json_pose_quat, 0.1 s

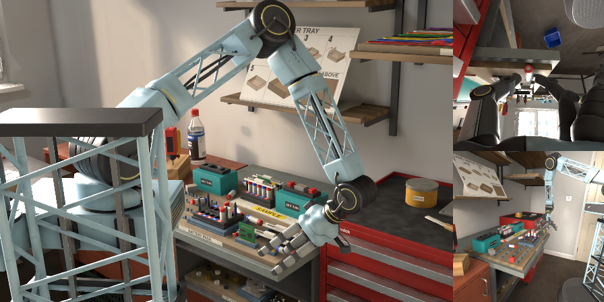R 407 -365 916, 38 55 -74, -82 57 0, 27, tips 0 -26 176, 30 125 157, 0 24 178, -30 125 157. Base. Camera -934 -416 1633, 94 16 -31, 16 -99 -4
{"arm": {"position": [0.407, -0.365, 0.916], "rotation": [0.317, -0.433, 0.827, 0.167], "gripper": 0.027, "thumb": [0.000, -0.026, 0.176], "index": [0.030, 0.125, 0.157], "middle": [0.000, 0.024, 0.178], "ring": [-0.030, 0.125, 0.157]}, "base": [0.000, 0.000, 0.000]}

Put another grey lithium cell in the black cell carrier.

{"arm": {"position": [0.407, -0.365, 0.903], "middle": [0.000, 0.024, 0.179], "ring": [-0.030, 0.124, 0.157]}}
